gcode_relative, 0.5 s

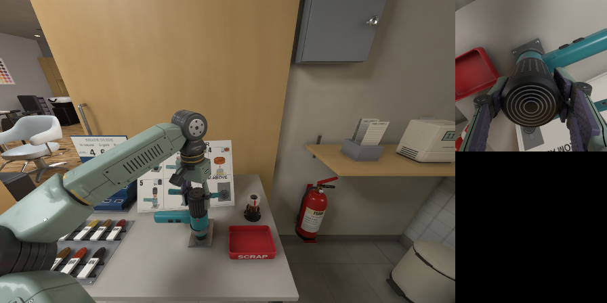R 629 26 972, 0 0 -100, 54 84 0, 58. Camera 247 -14 1316, 90 -13 -42, -15 -99 0

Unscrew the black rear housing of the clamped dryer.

G91 G1 X0.0 Y0.0 Z0.0 A0.0 B0.0 C5.5 S49.2
